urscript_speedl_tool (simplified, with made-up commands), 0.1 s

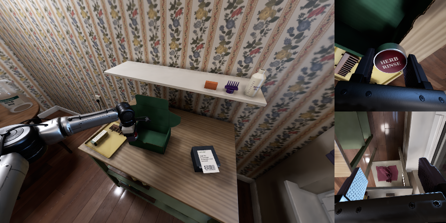R 621 371 169, 0 100 0, 97 0 -26, 94. L -198 516 394, 0 100 0, 9 0 -100, 54. Base. Camera 633, 0 65 76, 100 0 0

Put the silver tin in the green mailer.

right: speedl(in_tool([0.000, 0.000, 0.000, 0.00, 0.00, 0.00]), a=5)
right: rq_move(0)
left: speedl(in_tool([0.223, -0.054, -0.008, -0.01, -0.03, 0.67]), a=5)
left: rq_move(121)
set_base([0.000, 0.000, 0.00])
